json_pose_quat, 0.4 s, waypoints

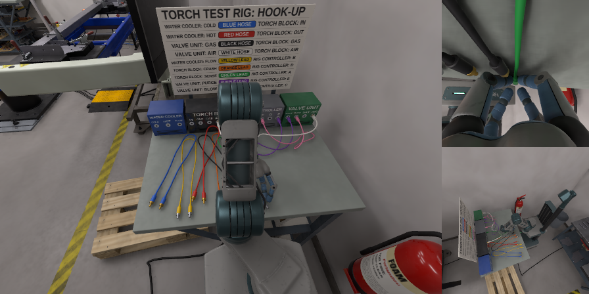R 320 -39 26, -68 -25 -70, -22 -83 51, 19, tips 0 -19 159, 20 0 158, 0 18 158, -19 0 157. Base. Head -6 49. Camera 18 155 688, 66 -7 -75, -10 -100 0
{"arm": {"position": [0.320, -0.039, 0.026], "rotation": [0.209, 0.899, -0.197, -0.329], "gripper": 0.019, "thumb": [0.000, -0.019, 0.159], "index": [0.020, 0.000, 0.158], "middle": [0.000, 0.018, 0.158], "ring": [-0.019, 0.000, 0.157]}, "base": [0.000, 0.000, 0.000], "head": [-0.100, 0.849]}

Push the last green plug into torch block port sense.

{"arm": {"position": [0.319, -0.040, 0.024], "gripper": 0.000, "thumb": [0.000, 0.008, 0.139], "index": [-0.021, 0.000, 0.126], "middle": [0.000, -0.020, 0.127], "ring": [0.019, 0.000, 0.128]}, "head": [-0.101, 0.849]}
